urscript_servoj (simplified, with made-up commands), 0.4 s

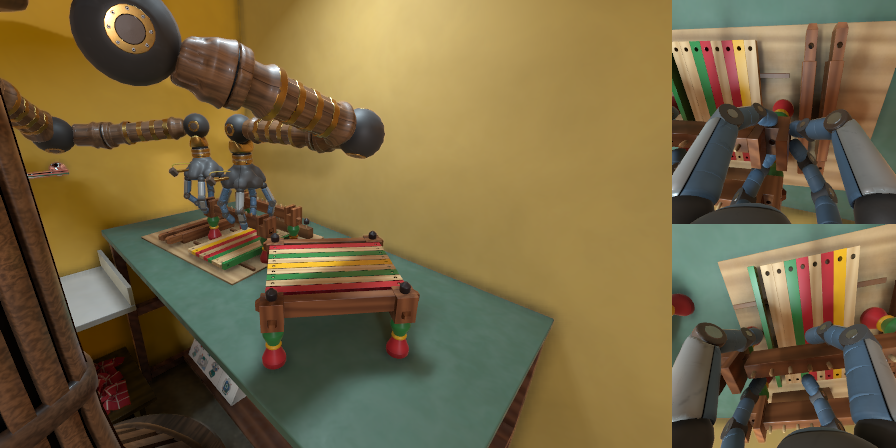R joints 41 72 -101 118 68 -91 61, 556 -101 135, 1 -3 -100, 95 30 0, 88, tips 0 -54 179, 54 0 179, 0 54 179, -53 0 179. L joints 42 62 -90 105 68 -93 0, 623 100 126, -4 -10 -99, -46 89 -7, 34, tips 0 22 172, 33 8 175, -7 -32 175, -20 2 172. Torso joints 387. Base. Camera -311 -667 517, 89 27 -37, 31 -95 3
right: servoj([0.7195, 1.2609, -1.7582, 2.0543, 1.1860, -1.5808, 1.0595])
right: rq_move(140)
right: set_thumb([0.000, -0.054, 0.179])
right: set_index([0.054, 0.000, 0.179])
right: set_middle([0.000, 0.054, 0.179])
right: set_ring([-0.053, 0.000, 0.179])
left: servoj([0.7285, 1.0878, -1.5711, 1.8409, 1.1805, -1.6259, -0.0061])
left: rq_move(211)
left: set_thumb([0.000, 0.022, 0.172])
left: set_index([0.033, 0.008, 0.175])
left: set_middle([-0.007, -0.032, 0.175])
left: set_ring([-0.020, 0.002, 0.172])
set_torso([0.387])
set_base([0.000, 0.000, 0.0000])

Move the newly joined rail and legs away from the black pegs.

right: servoj([0.7365, 1.2707, -1.7575, 2.0536, 1.2178, -1.5514, 0.8938])
right: rq_move(141)
right: set_middle([0.000, 0.053, 0.178])
right: set_ring([-0.054, 0.000, 0.179])
left: servoj([0.7277, 1.0858, -1.5723, 1.8386, 1.1815, -1.6245, -0.0069])
left: rq_move(231)
left: set_thumb([-0.001, 0.020, 0.172])
left: set_index([-0.004, -0.013, 0.150])
left: set_middle([0.014, 0.005, 0.150])
left: set_ring([-0.014, -0.002, 0.170])
set_base([0.000, 0.000, -0.0001])
